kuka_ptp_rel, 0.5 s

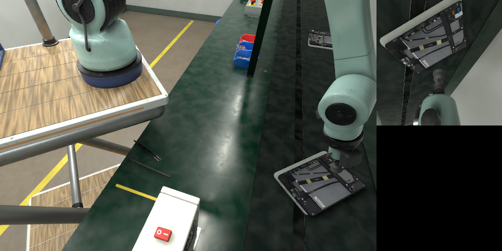R joints 35 58 -11 92 29 12 35, 673 -540 99, 22 -25 -94, 95 -18 26, 40. Camera 226 -644 546, 30 63 -72, 90 -43 0

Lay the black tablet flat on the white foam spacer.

PTP_REL {A1 0.38, A2 -1.09, A3 0.70, A4 1.49, A5 0.47, A6 -1.78, A7 -0.88}
